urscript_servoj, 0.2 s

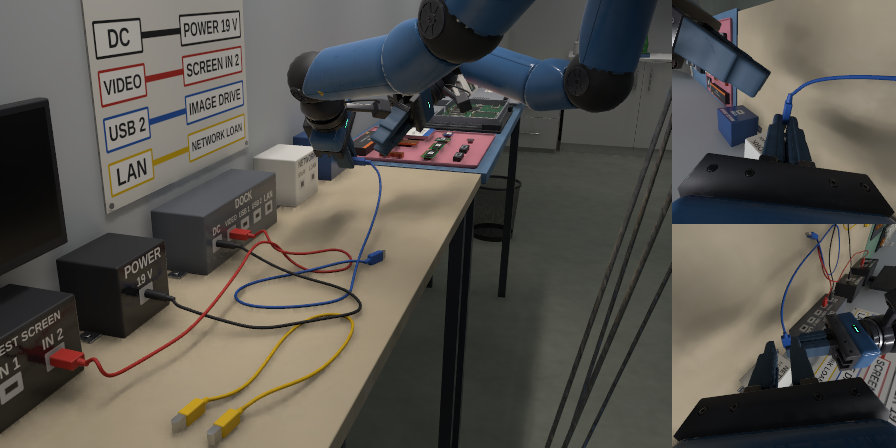R joints 39 4 95 51 -99 -20, 473 -313 124, 43 63 -64, 0 71 70, 21. L joints -37 39 41 43 -58 19, 527 -275 101, -1 -70 -71, 1 71 -70, 8. Torso joints 801. Base. Camera 164 863 389, 30 -90 -33, -95 -32 0
servoj([0.6778, 0.0653, 1.6585, 0.8861, -1.7292, -0.3431]) # right
rq_move(199) # right
servoj([-0.6381, 0.6733, 0.7109, 0.7444, -1.0096, 0.3304]) # left
rq_move(234) # left
set_torso([0.801])
set_base([0.000, 0.000, 0.0000])

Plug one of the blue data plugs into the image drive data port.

servoj([-0.6373, 0.6806, 0.6978, 0.7536, -1.0016, 0.3339]) # left
rq_move(255) # left
set_base([0.000, 0.000, -0.0003])
